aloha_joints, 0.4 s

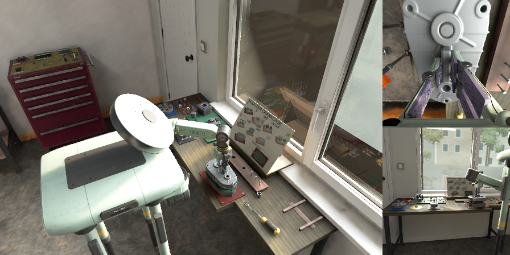R joints -90 107 78 129 69 89 -132, 557 131 129, 0 0 -100, 100 1 0, 14. Torso joints 590. Base. Camera -6 -764 1209, 32 73 -60, 90 -43 -4
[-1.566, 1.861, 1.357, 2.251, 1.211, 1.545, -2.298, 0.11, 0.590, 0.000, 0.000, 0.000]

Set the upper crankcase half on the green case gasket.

[-1.568, 1.860, 1.361, 2.257, 1.216, 1.540, -2.300, 0.00, 0.590, 0.000, 0.000, 0.000]
